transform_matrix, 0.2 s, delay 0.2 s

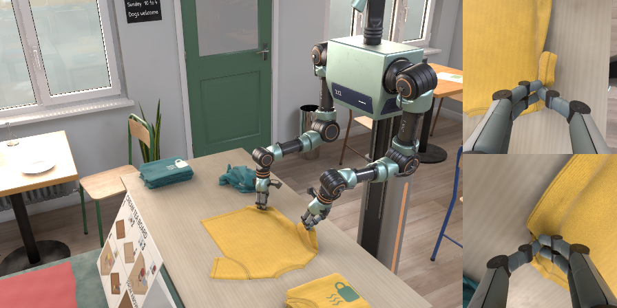R 403 -176 22, 1 3 -100, 73 68 3, 0, tips 0 -7 143, 12 5 144, -12 6 145. L 366 117 94, 10 -35 -93, -99 -3 -10, 0, tips 0 4 143, 12 -4 145, -12 -7 146. Base. Camera 1163 1206 1035, -37 -82 -43, -91 42 -4
right matrix: -0.678 0.735 0.007 0.403 0.734 0.678 0.035 -0.176 0.021 0.029 -0.999 0.022; gripper: 0.000; thumb: 0.000 -0.007 0.143; index: 0.012 0.005 0.144; middle: -0.012 0.006 0.145
left matrix: -0.009 -0.995 0.100 0.366 -0.935 -0.027 -0.354 0.117 0.355 -0.097 -0.930 0.094; gripper: 0.000; thumb: 0.000 0.004 0.143; index: 0.012 -0.004 0.145; middle: -0.012 -0.007 0.146
base: 0.000 0.000 0.000

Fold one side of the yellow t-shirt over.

right matrix: -0.641 0.767 0.005 0.406 0.766 0.640 0.065 -0.180 0.047 0.045 -0.998 0.037; thumb: 0.000 0.010 0.134; index: 0.012 -0.007 0.138; middle: -0.012 -0.007 0.138
left matrix: -0.009 -0.995 0.101 0.365 -0.935 -0.027 -0.355 0.117 0.356 -0.097 -0.930 0.094; thumb: 0.000 -0.013 0.133; index: 0.012 0.010 0.138; middle: -0.012 0.009 0.138
